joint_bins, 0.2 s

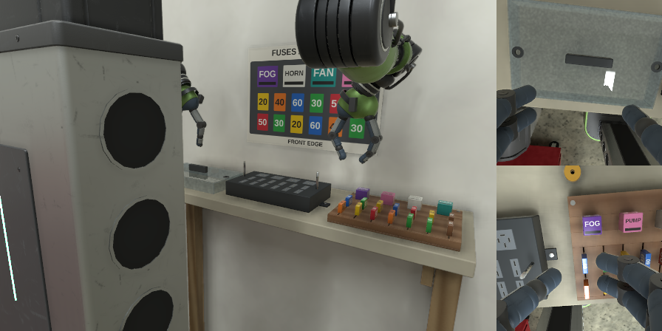R joints 1 1 96 40 -96 93, 472 -153 982, 0 0 -100, 0 -100 0, 32, tips 0 -25 146, 12 24 147, -12 24 147. L joints 27 -5 103 38 -112 72, 405 314 985, 4 1 -100, -1 -100 -1, 80, tips 0 50 145, 12 -48 147, -12 -48 147. Torso joints 834. Base. Camera -297 -344 1118, 83 52 -22, 54 -84 1

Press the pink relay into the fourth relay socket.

125 129 126 127 129 130 65 128 128 128 128 128 128 128 128 128 130 130 124 128 127 126 163 128 128 128 128 128 128 128 128 128 128 127 127 128
